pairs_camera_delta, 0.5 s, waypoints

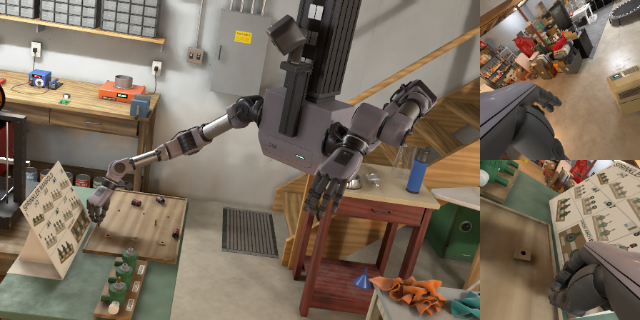R -583 249 2208, -16 92 36, -48 24 -84, 1, tips 15 39 125, 21 54 125, 5 55 125, -11 40 66, -27 38 59. L 199 100 1269, -16 92 36, 62 -19 76, 96, tips 15 12 123, 26 -105 124, 5 -106 125, -16 -106 122, -40 -102 103. Base. Camera 1148, 16 -92 -36

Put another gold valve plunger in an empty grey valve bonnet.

R: position x=+10 y=-6 z=-19 grip=-1 thumb thumb_x=+1 thumb_y=+7 thumb_z=-2 index index_x=+0 index_y=-2 index_z=-1 middle middle_x=+0 middle_y=-3 middle_z=-1 ring ring_x=+0 ring_y=+0 ring_z=-5 little little_x=+0 little_y=+0 little_z=-4 | base forward=+0 left=+0 turn_left=+0.0
